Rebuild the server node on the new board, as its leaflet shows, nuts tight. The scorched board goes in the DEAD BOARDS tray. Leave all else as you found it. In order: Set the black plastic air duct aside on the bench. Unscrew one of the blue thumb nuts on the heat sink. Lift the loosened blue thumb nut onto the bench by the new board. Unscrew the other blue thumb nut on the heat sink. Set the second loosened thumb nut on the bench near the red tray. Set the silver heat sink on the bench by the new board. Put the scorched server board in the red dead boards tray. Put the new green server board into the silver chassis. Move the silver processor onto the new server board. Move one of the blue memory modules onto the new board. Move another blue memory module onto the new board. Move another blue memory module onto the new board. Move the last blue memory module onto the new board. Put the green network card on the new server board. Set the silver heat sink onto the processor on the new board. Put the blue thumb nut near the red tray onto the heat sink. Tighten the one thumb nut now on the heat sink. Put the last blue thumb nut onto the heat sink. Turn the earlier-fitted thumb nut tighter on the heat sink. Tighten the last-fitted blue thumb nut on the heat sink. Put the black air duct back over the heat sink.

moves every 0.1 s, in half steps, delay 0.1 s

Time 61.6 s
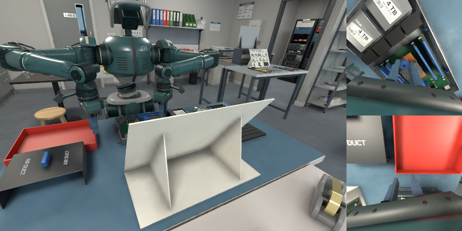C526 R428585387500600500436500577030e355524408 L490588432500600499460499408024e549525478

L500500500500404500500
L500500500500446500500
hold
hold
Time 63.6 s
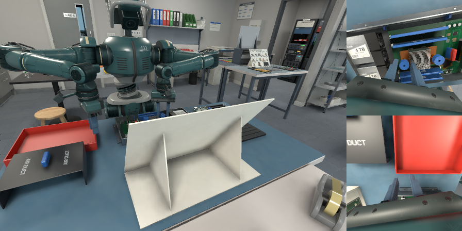C526 R428585387500600500436500577030e355524408 L490588432500600499400500505033e549525478

L500500500500612500500e500498500
L500500500500612500500
L500500500500612500500
L500500500500612500500
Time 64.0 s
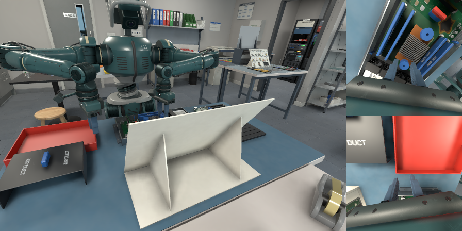C526 R428585387500600500436500577030e355523408 L490588432500600499437501578033e549525478

L500500500500612500500e498492499
L500500500500612500500
L500498500500612500500
L500500500500612500500
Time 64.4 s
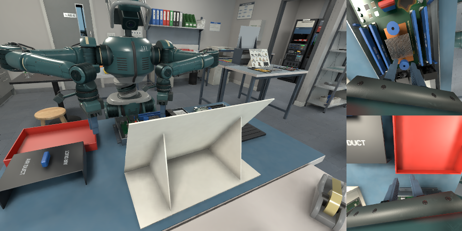C526 R428585387500600500436500577030e355524408 L490588432500600499516501599033e549524478

L500502500500614500500
L500500500500612500500
L500500500500612500500
L500500500500612500500e500494500
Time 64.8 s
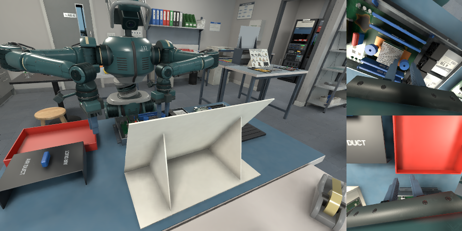C526 R428585387500600500436500577030e355524408 L490588432500600498584501554033e549525478

L500500500500612500500
L500500500500612500500
L500500500500610500500
L501500498500576500500
